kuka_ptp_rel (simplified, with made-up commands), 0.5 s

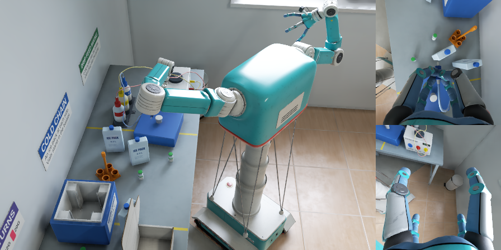R joints -10 59 90 138 -56 114 -56, 178 -437 412, 67 33 -67, 18 -94 -29, 126, tips 0 -73 123, 72 0 123, 0 72 123, -72 0 123. L joints 104 89 -98 132 95 -101 -38, 319 412 287, -7 45 -89, 14 89 44, 4, tips 0 3 120, 7 0 121, 0 -14 121, -15 0 122. Torso joints 489. Base. Camera -698 1227 1485, 50 -51 -70, -71 -70 0

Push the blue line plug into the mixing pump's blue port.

R: PTP_REL {A1 0.02, A2 -0.33, A3 -0.01, A4 0.11, A5 -0.08, A6 0.13, A7 -0.18}
L: PTP_REL {A1 3.66, A2 -18.04, A3 3.79, A4 -4.81, A5 -4.44, A6 1.09, A7 -0.74}
L: GRIP(0.0)
SET_torso({t1 1.3})
